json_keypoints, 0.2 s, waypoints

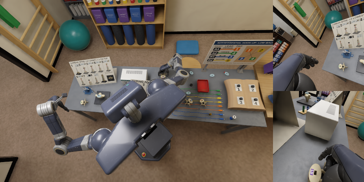R 302 -528 39, -23 30 -93, 79 61 0, 47, tips 15 4 124, 15 89 125, 6 43 74, -10 41 66, -21 39 59. L 481 290 484, 0 0 -100, -100 0 0, 96, tips 15 12 123, 21 -106 124, 4 -106 125, -13 -107 122, -28 -104 102. Base. Camera -149 33 1305, 38 -18 -91, -67 -73 -14
{"right": {"points": [329.6, -564.6, 150.3, 275.8, -548.7, 39.1, 328.6, -507.9, 39.4], "thumb": [15.3, 4.4, 124.3], "index": [15.1, 89.3, 125.1], "middle": [6.1, 43.1, 74.5], "ring": [-10.1, 40.5, 65.5], "little": [-21.3, 39.2, 59.4]}, "left": {"points": [481.5, 289.7, 604.0, 423.3, 289.8, 484.1, 539.3, 289.8, 483.9], "thumb": [15.0, 12.0, 123.1], "index": [21.1, -105.7, 124.2], "middle": [4.0, -106.2, 125.3], "ring": [-12.5, -106.9, 121.6], "little": [-28.1, -104.4, 102.2]}, "base": [0.0, 0.0, 0.000]}

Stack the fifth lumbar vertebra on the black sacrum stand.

{"right": {"points": [329.1, -563.6, 139.5, 275.4, -547.8, 28.3, 328.3, -507.0, 28.6], "thumb": [15.2, 4.5, 124.3], "index": [15.1, 88.7, 125.2], "middle": [6.1, 43.1, 74.6], "ring": [-10.2, 40.5, 65.2], "little": [-21.0, 39.1, 59.3]}, "left": {"points": [481.3, 289.7, 604.0, 423.2, 289.6, 484.1, 539.2, 289.6, 484.0]}, "base": [0.1, 0.0, 0.000]}
